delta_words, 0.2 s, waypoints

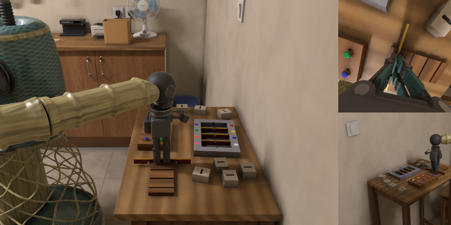R -25 536 771, 0 100 0, 0 0 -100, 3. Camera 571, 0 45 89, 100 0 0

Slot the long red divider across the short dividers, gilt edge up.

R right 2 up 19 away 2 tipaway 0 close 3
